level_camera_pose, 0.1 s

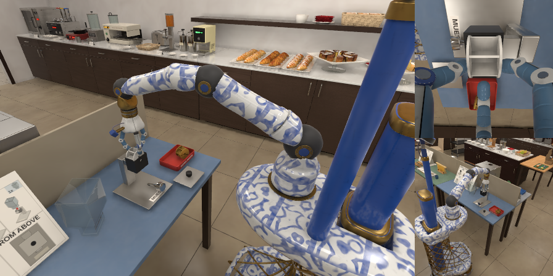R -286 536 766, 2 100 -2, -52 3 85, 33, tips 0 -29 147, 26 15 147, -13 7 142. Base. Camera 761, 0 54 84, 100 0 0
R428634441502600498448503585033t500500500i500500500m500500500 B500500500

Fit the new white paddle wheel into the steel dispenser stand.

R428634442502600498448503585019t500503499i497496499
